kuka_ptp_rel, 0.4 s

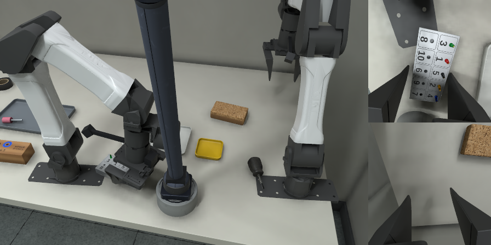R joints 0 25 74 81 89 1, 397 -295 122, -1 1 -100, 1 100 1, 75. L joints 95 -6 136 57 92 -18, 67 149 20, 5 11 -99, 92 -39 0, 75. Camera -466 -58 647, 76 7 -64, 8 -100 0

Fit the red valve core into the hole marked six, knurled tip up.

L: PTP_REL {A1 0.11, A2 0.00, A3 0.02, A4 -0.07, A5 0.21, A6 0.00}
L: GRIP(55.3)
